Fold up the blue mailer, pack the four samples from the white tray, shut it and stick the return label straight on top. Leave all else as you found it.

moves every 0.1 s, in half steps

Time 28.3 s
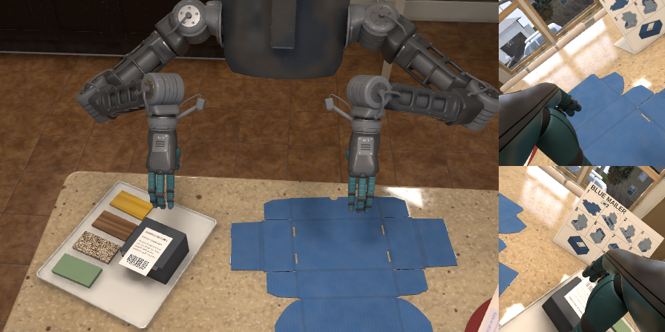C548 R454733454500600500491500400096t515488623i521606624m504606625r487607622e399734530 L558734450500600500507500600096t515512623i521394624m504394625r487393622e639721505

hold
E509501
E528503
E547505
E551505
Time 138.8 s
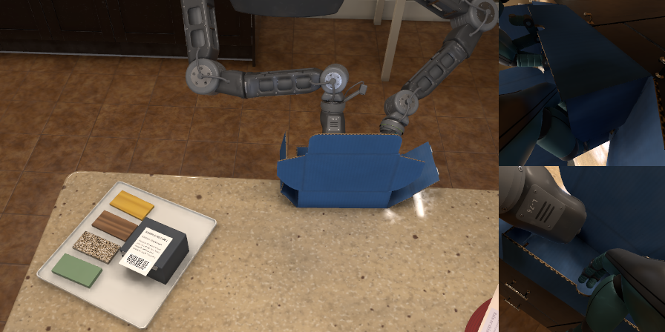C548 R556773514497599514497514401073t515503624i524590625m507591625r490539566e470733552 L587771485522549416597488519000t512462624i525450623m506450624r490457556e659712589

R496502502
R496476502e497490490
R498452502e494472472
R500436500r500500499e495460462
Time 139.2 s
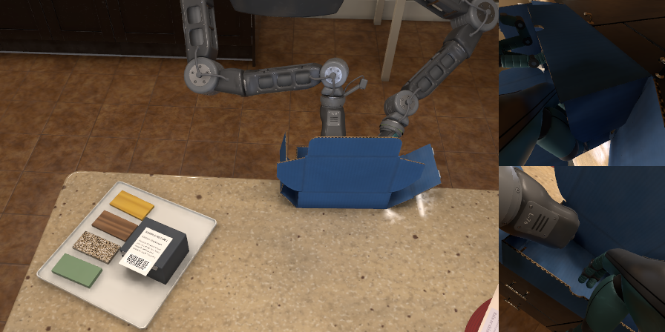C548 R556766514498599515497515401073t515503624i524590625m507591625r490541573e469730550 L587771484523549416597488519000t512462624i525450623m506450625r490457556e659712589

R494430501498494498500r500499495e484450455
R480430504496484498500r500499494e464456461
R465436507492474499500e443466473
R455450510490466499500r500500498
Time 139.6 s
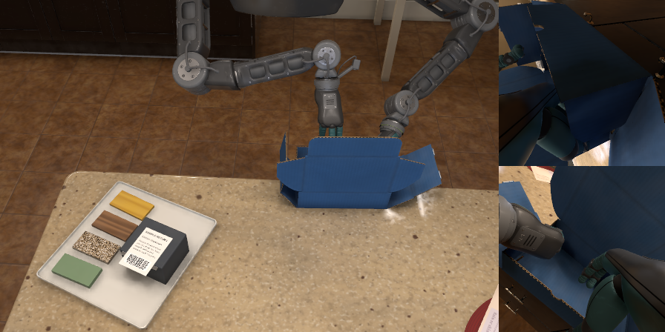C548 R552753514497599510510510401073t515503624i524590625m507591625r490540567e463722542 L587771484523549416597488519000t512462624i525450623m506450625r490457556e659712589

R451460510488462497500
R449466511488462497500 Lt508460477i494515492m498517489
R449466509488462497500
R449466509490462497500
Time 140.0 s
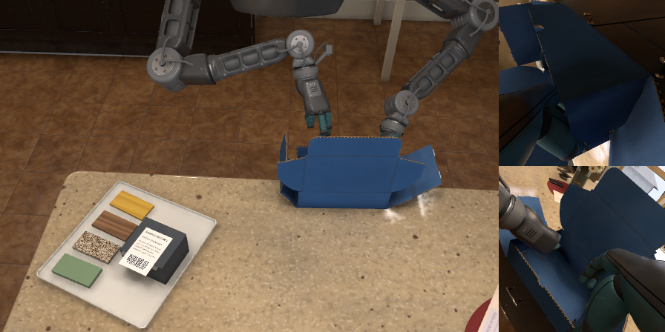C548 R541745515498600500536501407073t515503624i524590625m507591625r490540566e446719542 L587771484523549416597488519000t512462624i524450623m506450625r490457556e659712589

R448470507490462497500e416488522
R448472503490462497500
R448478499490462497500
R447480493490462497500
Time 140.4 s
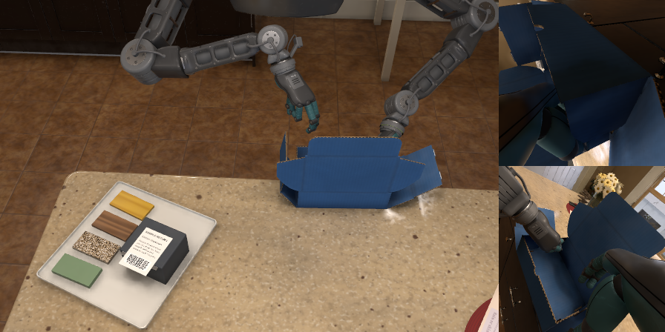C548 R531740515501600493559494420073t515503624i524590625m507591625r490540566e429715546 L587771484523549416597488519000t512462624i524450623m506450625r490457556e659712589

R447486487492460497500
R446492481492460497500
R444496477492462497500
R444500475494462497500
